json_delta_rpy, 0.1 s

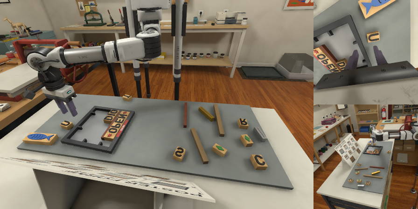R 751 -257 94, -1 0 -100, -19 -98 0, 45. Base. Camera 1160 203 469, -79 -16 -59, -17 98 -4

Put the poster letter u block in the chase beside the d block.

{"arm": {"position": {"x": 3.2, "y": -7.7, "z": -7.3}}}
